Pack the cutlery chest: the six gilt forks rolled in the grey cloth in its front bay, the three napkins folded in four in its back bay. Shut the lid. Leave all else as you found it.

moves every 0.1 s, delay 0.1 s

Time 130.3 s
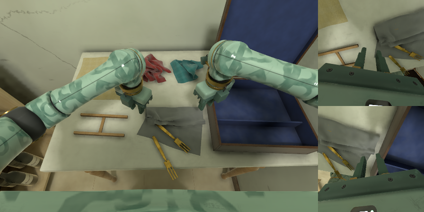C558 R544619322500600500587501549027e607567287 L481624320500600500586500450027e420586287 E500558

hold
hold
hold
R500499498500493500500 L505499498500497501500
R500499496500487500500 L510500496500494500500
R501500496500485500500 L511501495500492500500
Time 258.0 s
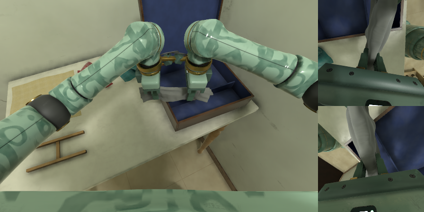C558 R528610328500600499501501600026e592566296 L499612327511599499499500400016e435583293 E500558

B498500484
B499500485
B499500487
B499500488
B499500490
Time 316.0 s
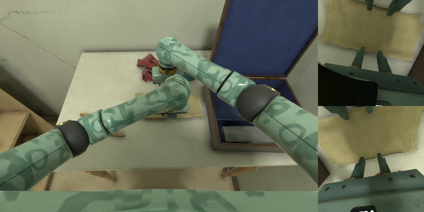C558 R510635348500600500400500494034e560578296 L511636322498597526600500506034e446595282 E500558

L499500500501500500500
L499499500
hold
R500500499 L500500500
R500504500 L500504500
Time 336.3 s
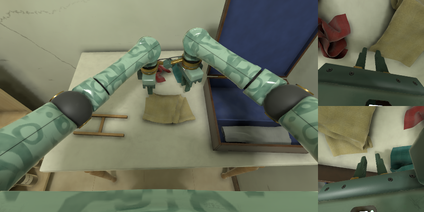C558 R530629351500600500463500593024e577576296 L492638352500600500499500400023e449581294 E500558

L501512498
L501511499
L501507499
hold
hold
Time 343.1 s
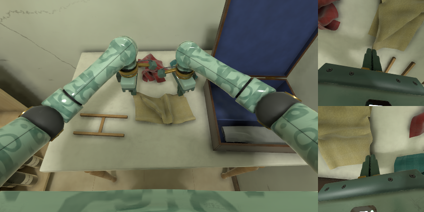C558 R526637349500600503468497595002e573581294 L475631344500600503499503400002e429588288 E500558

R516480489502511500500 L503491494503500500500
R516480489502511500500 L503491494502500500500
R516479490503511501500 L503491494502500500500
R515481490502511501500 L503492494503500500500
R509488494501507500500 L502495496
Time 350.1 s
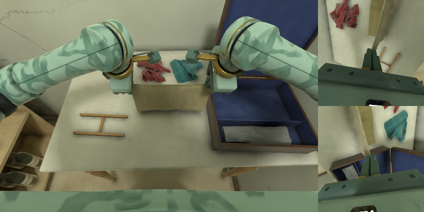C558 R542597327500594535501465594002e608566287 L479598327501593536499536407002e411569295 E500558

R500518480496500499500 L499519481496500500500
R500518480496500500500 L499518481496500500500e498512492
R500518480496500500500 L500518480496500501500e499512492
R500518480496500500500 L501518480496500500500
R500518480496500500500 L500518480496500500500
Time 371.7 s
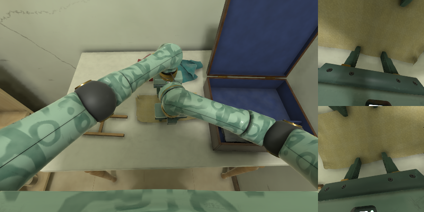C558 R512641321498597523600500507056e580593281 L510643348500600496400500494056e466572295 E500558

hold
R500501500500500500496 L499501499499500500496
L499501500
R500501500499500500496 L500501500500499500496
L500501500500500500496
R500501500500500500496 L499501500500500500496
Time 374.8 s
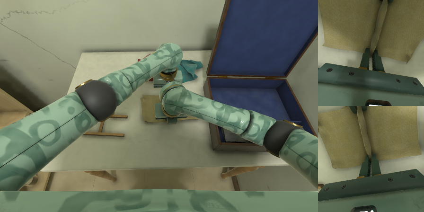C558 R512641321498597522600501507005e580593281 L510643348500600495400500494010e467572295 E500558

L499502499500500500497
hold
L499501499500500500497
R499501500500500500505
hold
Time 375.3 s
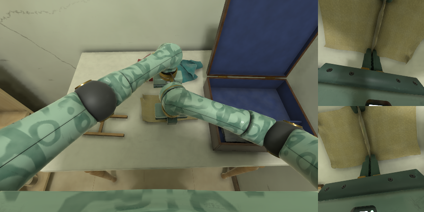C558 R512641321498597523600501506002e580594281 L510643348501600495400500494003e466572295 E500558

R500498499 L499499500500499500505
R500493499 L499494499
R500489499 L500489499
R500487498 L500487499
R500487499 L500487498
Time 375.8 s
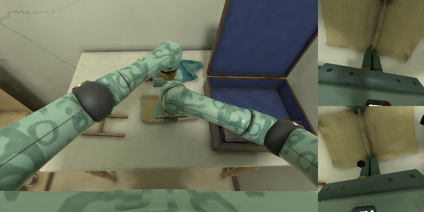C558 R512639320498597523600501506003e580593281 L510641348501600495400500493003e464573295 E500558

R500487499 L500487498
R500490499 L499490499
hold
hold
hold
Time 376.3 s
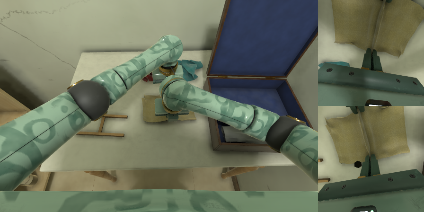C558 R512634320498597523600501506003e580591283 L510635348501600495400500493003e462573296 E500558

hold
hold
L501500500
hold
L501499499
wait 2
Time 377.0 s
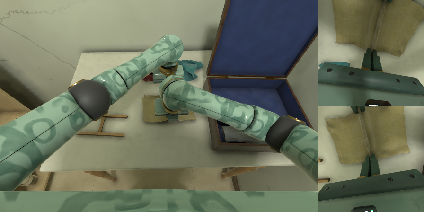C558 R512634320498597523600501506003e580591283 L510635348501600495400500493003e462573296 E500558

L500500500
R500497500 L500498500
R500484500 L500484500
R500471500 L500471499
R500466500 L500466499
R500466500499500499500 L500466499
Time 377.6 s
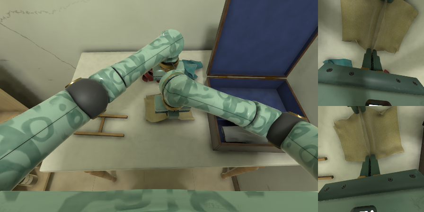C558 R512627320498597523600501506003e581589285 L510629348501600495400501493003e461572297 E500558

R500469500 L500468500
R500472500 L500472499
R500477499 L500476499
R500480500500499500500e500487508 L500480499500499500500
R501484501501493499500e500492505 L499485500500494499500
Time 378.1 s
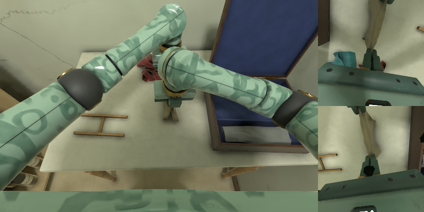C558 R512612320498597522600500506003e581578294 L510613348501600495400500493003e459568300 E500558

R502487501501488498500e501494503 L498488500501488498500
R503490502501486497500 L496489499502486497500
R504490502502485497500 L495490498502485497500
R506490503502485497500 L493491497501485497500
R507491504502485497500 L492491498501485497500
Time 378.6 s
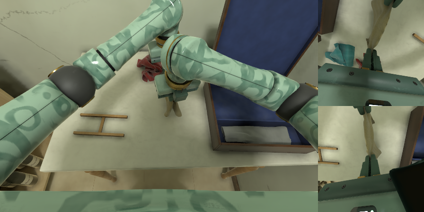C558 R513605321497597524596496526003e582575295 L509606348505600498404505474003e454567301 E500558

R507492505502485496500 L491492498501485497500
R508493505501485496500e504502498 L490493498501485497500
R508493506501485497500e505503497 L490493497501485496500
R508494506502485497500e508498498 L491494497501485496500
R508494505502486497500e510493500 L493494497501486497500
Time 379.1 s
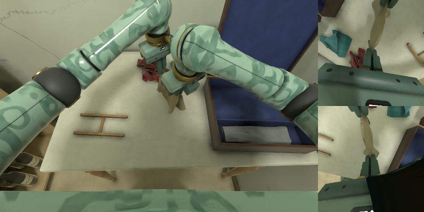C558 R517600324496597526585490552003e585574295 L504602347511599503416511448003e444569301 E500558

R508494506502485497500 L494495497502485497500
R507495506501485497500 L495496497502485497500
R506496506502485497500 L497495497501485497500
R506496506503486498500 L498495498502486498500
R505495507504486499500 L500495498504486499500
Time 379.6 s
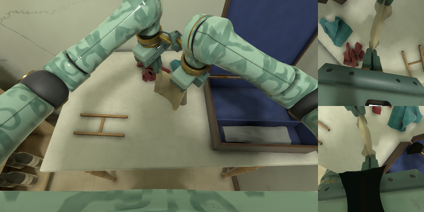C558 R521598327494596527566483573003e589573294 L501600345515598510434517427003e437570301 E500558

R504495507505486499500 L500496498504486499500
R504496507505486499500 L499496498504486499500
R504496507504486499500e501512492 L499495497504486499500
R504495508504486499500 L500495497505486499500
R504496508505486499500 L500496497505486499500
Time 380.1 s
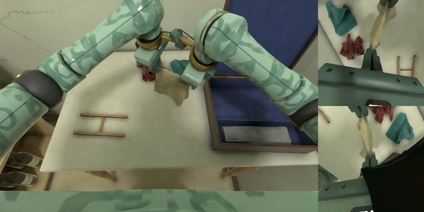C558 R524596331488594532544476586003e590578290 L500597344513597521456524413003e434570301 E500558

R504496508505486500500 L500496497504486499500
R503496508505486500500 L500496496504486499500
R503496509504486499500 L501496496504486500500
R503496509504486499500e498508495 L501497496504486500500
R503497509505486499500 L501497496504486499500
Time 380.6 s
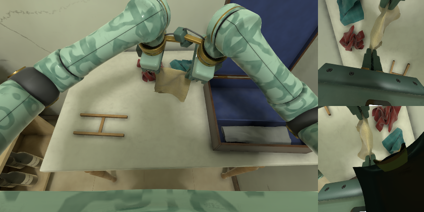C558 R526594336480591536520468593003e591582287 L500595343507595531480532407003e433568302 E500558

R503497509505486499500 L501496495504486499500
R503497510505486500500 L501497495504486499500
R503497510505486500500 L502498495505486499500
R503498510505485499500 L502497495505485499500
R503498510504485499500e497504498 L503497495504485499500
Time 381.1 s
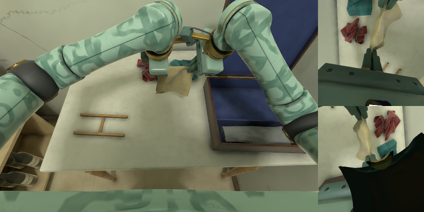C558 R528592342471588537495460592003e590585285 L501594340499592540506540408003e435564303 E500558

R502498510504486499500 L503498495504486499500
R502498510505486499500 L504499494504486499500
R502498510505487499500 L504499494504487499500e510492503
R502499506503492500500 L502499496502492500500e507496501
L501499498501497500500
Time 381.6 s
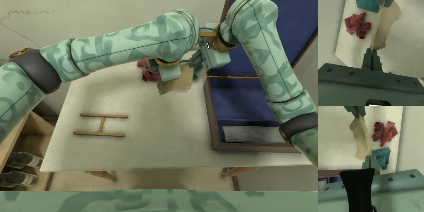C558 R529591347463586535470454583003e588586284 L503593338489588545530547417003e439559305 E500558

hold
hold
hold
hold
hold
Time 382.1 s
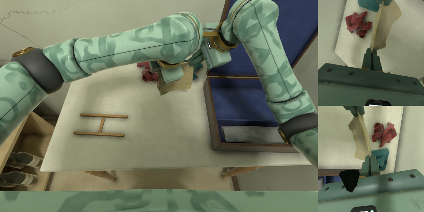C558 R529592348462586535469453582003e588587284 L503593337487588546532547418003e440559305 E500558

hold
hold
hold
hold
hold
B500500495
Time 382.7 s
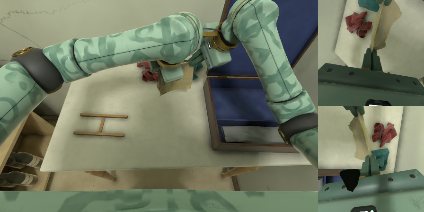C558 R529592348462586535469453582003e588587284 L503593337488588546532547418003e440559305 E500558

B500500483
B500500466
B500500451
B500500440
L500499500 B500500433
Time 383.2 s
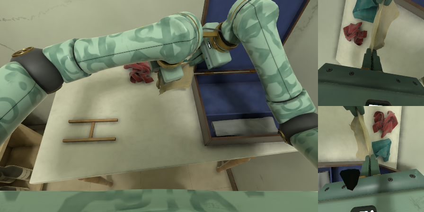C558 R529592348462586535469453582003e587587286 L503593337488588546532547418003e438559304 E500558

B500500433
B500500437
B500500444
B500500456
B500500473
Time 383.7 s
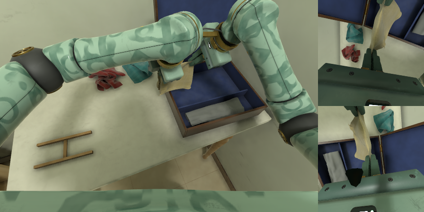C558 R529592348462586535469453582003e587587286 L503593338487588546532547418003e438559304 E500558

B500500489
hold
hold
hold
hold
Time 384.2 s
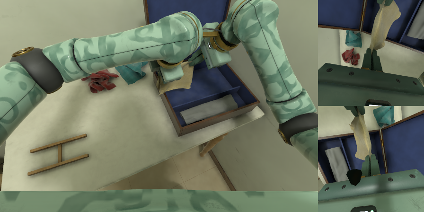C558 R529592348462586535469453582003e588587284 L503593338488588546532547418003e440559305 E500558

hold
hold
hold
hold
hold
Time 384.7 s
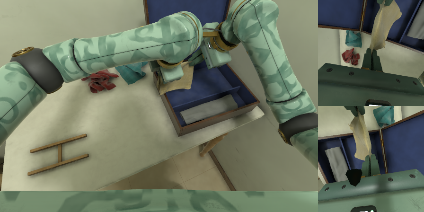C558 R529592348462586535469453582003e588587284 L503593338488588546532547418003e440559305 E500558

R505500510 L505500511
R509501521501501500500 L509500522501501500500
R511501526 L511501526
R511501526502501501500 L511501526502502501500
R511500525502502501500 L511500526
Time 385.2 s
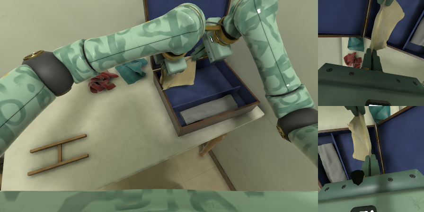C558 R533592357462586535469452582003e587585286 L507594347487588546531548418003e444561304 E500558

R511500525502502500500e492496507 L511499526502502500500
R511500525502501500500e491495507 L511499527
R510501523502501500500 L510500525502501500500
R507500515 L507500515502501500500
hold
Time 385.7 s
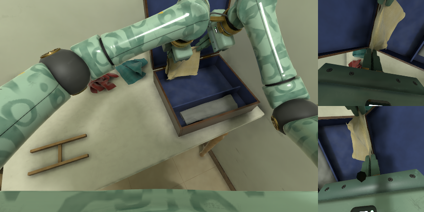C558 R539593370462584538471450582003e583582290 L512594360487587548529550418003e454559304 E500558

hold
L499499499
hold
hold
hold
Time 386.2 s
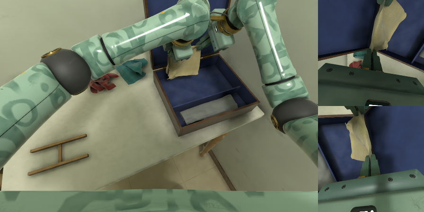C558 R539593370462584539472450582003e583582290 L512594361488586549529550418003e454559304 E500558

hold
hold
hold
hold
hold
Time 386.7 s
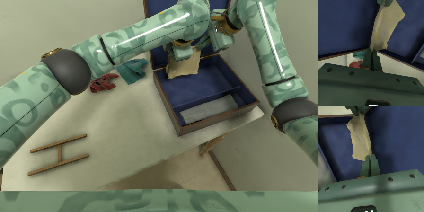C558 R539593370462584539472450582003e583582290 L512594361488586549529550418003e454559304 E500558

hold
hold
hold
hold
hold
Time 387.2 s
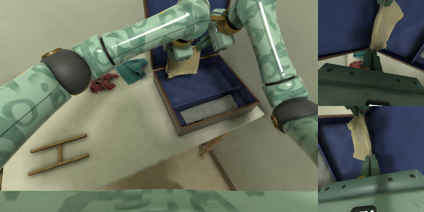C558 R539593370462584539472450582003e583582290 L512594361488586549529550418003e454559304 E500558

hold
hold
hold
hold
hold
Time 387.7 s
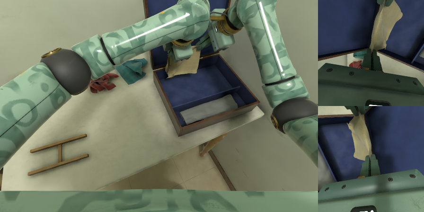C558 R539593370462584539472450582003e583582290 L512594361488586549529550418003e454559304 E500558

hold
hold
hold
hold
hold
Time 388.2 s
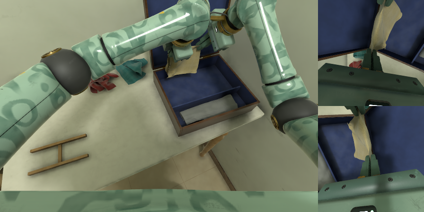C558 R539593370462584539472450582003e583582290 L512594361488586549529550418003e454559304 E500558

hold
hold
hold
R499508501 L499508501
R497517503 L498517503
